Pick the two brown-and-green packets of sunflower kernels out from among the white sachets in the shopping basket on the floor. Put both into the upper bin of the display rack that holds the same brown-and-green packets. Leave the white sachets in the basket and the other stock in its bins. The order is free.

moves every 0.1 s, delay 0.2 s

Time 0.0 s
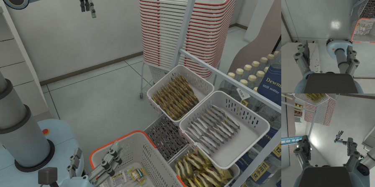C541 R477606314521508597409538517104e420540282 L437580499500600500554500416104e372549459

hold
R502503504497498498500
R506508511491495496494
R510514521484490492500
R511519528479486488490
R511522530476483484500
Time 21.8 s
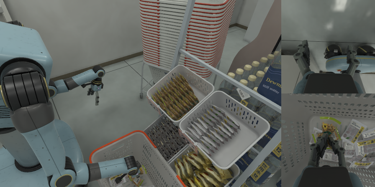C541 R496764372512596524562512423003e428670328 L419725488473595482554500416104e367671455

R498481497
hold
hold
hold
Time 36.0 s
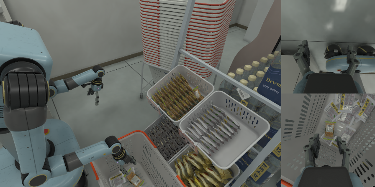C541 R488749371531595499452514413052e407669332 L419724488473595483554500416104e367671455

hold
hold
hold
hold
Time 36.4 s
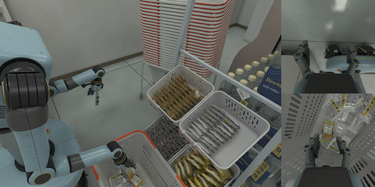C541 R488754370531595498454513412052e408670333 L419724488473595483554500416104e367671455

R503509501501500501500
R507521502501501503500
R510534502502501505500
R510541503503502506500
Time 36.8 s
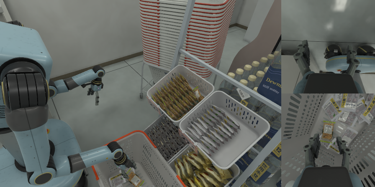C541 R489758371529596499454513412052e411670334 L419724488473595483554500416104e367671455

R509543502503502506500
R507540502503502506500
R505532501
R503526500
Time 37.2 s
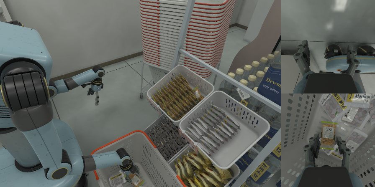C541 R493773372522598501451512414052e422671339 L419724488473595483554500416104e367671455

R502520500
R501516501
R501508501
R500503500
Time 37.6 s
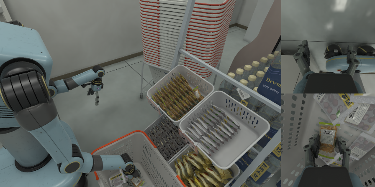C541 R494784372520598502450512414053e433671346 L419724488473595483554500416104e367671455

hold
R500500499500500500490
R500500500500500500490
R500500500500500500490
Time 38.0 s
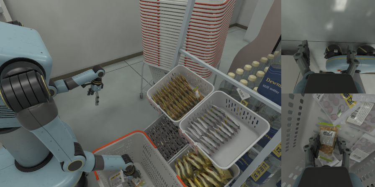C541 R494785372520598503450512414052e434671346 L419725488473595483554500416104e367671455

R499500500500500500490
R499500500500500500490
R499500500500500500490
R500500500500500500490
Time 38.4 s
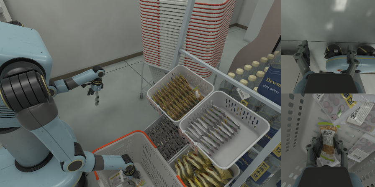C541 R494785372520598503450513415032e434671346 L419725488473595483554500416104e367671455

R500500500500500500490
R500500500500500500490
R500499500500500500491
R500499500500500500493
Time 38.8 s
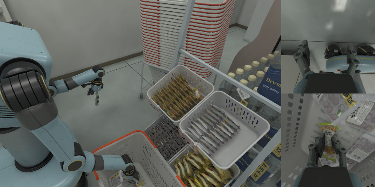C541 R494785372520598503450513415014e434671346 L419725488473595483554500416104e367671455

hold
hold
hold
hold
